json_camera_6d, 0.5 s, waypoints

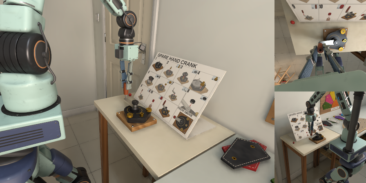R -53 -35 773, -3 93 37, 71 28 -65, 23. Base. Camera 416, 5 -92 -39
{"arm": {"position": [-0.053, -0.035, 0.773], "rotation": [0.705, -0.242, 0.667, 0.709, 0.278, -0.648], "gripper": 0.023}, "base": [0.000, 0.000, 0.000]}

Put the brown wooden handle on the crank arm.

{"arm": {"position": [-0.051, -0.010, 0.784], "rotation": [0.699, -0.244, 0.672, 0.714, 0.276, -0.643], "gripper": 0.035}, "base": [0.000, 0.000, 0.000]}
